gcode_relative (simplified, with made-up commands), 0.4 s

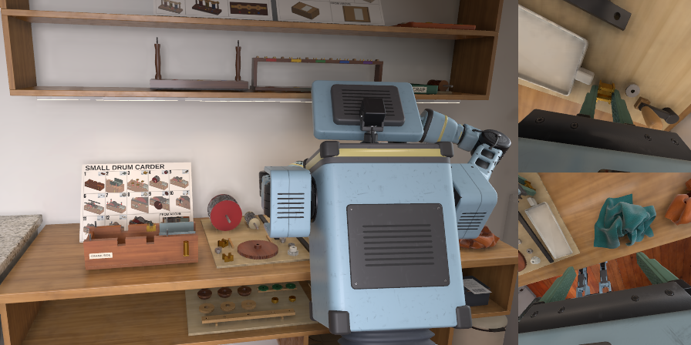R 381 -205 280, 0 0 -100, 0 -100 0, 110. L 609 17 28, 0 1 -100, 96 30 0, 25. Base. Camera -1065 449 654, 96 -11 -24, -11 -99 2

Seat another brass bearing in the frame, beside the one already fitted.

T2 G91 G1 X0.1 Y0.3 Z6.0 A0.0 B0.0 C0.0 S0.0
